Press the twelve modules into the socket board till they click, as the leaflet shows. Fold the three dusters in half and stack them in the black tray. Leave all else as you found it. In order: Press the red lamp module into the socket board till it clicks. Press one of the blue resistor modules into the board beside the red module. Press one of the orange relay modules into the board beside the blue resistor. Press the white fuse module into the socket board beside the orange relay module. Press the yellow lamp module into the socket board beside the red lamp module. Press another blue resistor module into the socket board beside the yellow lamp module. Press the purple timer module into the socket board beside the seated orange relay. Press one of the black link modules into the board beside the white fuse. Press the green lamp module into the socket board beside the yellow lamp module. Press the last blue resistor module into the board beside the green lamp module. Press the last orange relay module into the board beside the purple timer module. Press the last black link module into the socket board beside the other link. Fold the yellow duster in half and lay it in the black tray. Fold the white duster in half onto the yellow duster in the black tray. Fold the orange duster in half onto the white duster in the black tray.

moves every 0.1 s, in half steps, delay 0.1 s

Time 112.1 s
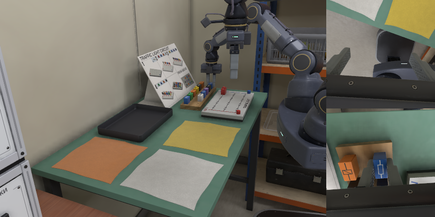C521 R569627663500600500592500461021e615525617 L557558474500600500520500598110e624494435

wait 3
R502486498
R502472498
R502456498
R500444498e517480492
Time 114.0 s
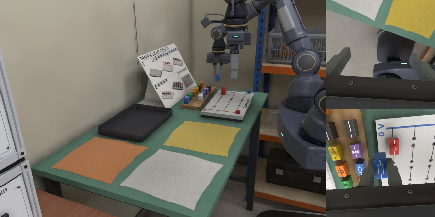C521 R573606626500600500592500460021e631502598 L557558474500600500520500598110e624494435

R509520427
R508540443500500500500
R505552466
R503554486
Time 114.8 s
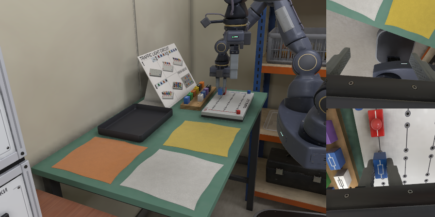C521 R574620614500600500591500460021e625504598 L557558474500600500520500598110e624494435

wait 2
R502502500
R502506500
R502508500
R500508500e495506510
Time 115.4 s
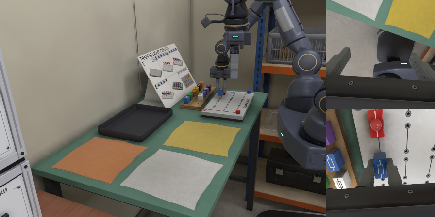C521 R574621614500600500591500460021e624505598 L557558474500600500520500598110e624494435

R500508498
R502508498
R502508498
hold
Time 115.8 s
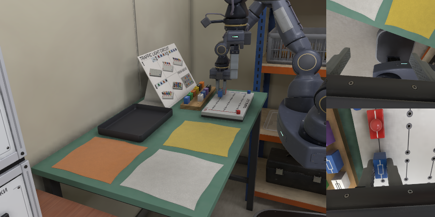C521 R574623614500600500592500460021e624505599 L557558474500600500520500598110e624494435

hold
R502502500
hold
R502504500
R502508500
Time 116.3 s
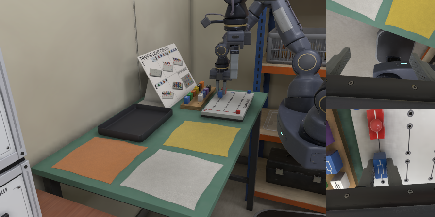C521 R574624614500600500592500460021e623506600 L557558474500600500520500598110e624494435

R502514500
R502518500
R502522500
R502520500
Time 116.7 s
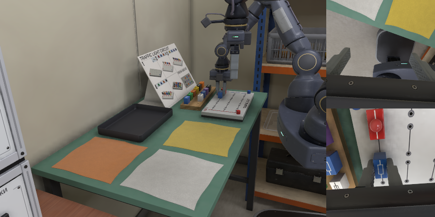C521 R574625614500600500592500460021e622506600 L557558474500600500520500598110e624494435

R502518500
hold
hold
R502512500
R502506500
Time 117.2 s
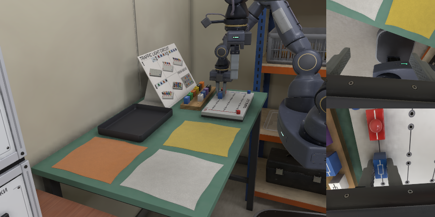C521 R574625614500600500592500460021e622506600 L557558474500600500520500598110e624494435

R502500500
R502494500
hold
hold
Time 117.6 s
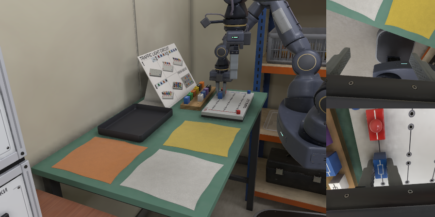C521 R574625614500600500592500460021e622506600 L556558474500600500520500598110e624494435

hold
hold
R502494498500500500519
hold
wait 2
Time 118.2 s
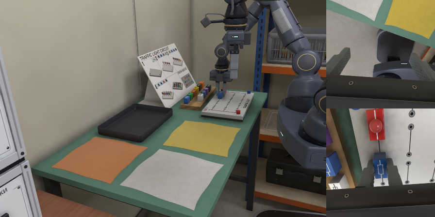C521 R574625614500600500592500460028e622506600 L557558474500600500520500598110e624494434

hold
R500500500
hold
hold
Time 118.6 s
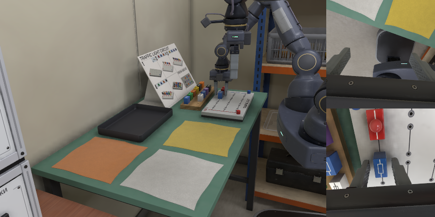C521 R574625614500600500592500460040e623506600 L557558474500600500520500598110e624494435

hold
R502486498
R502470498
R500450500
R496440502
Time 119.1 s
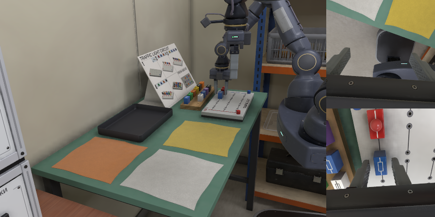C521 R574622614500600500592500460040e624505599 L557558474500600500520500598110e624494435

R479442510
R458454520
R439474530
R428490535
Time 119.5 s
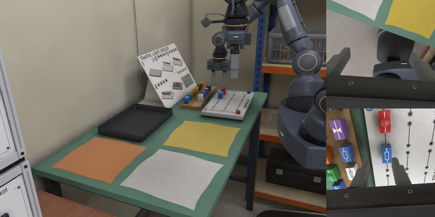C521 R569611616500600500592500460040e628503597 L557558474500600500520500598110e624494435

R426498537502498500500
R426498535
R424500534
R426506535
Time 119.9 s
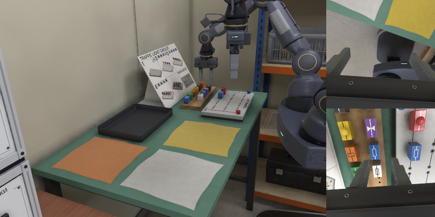C521 R552609625500600500592500461040e613512601 L557558474500600500520500598110e624494434

R443526528500498500500
R458550520
R479564510e468544519
R494566503
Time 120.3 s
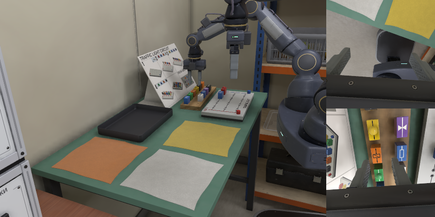C521 R541615630501600500592499461040e605520603 L557558474500600500520500598110e624494434

R502550500
R502538500
R502516500
R502504498
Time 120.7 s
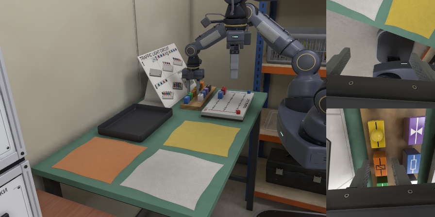C521 R540626631501600500592499461040e601525605 L557558474500600500520500598110e624494434

R502498498
hold
hold
R502498498500500502460
hold
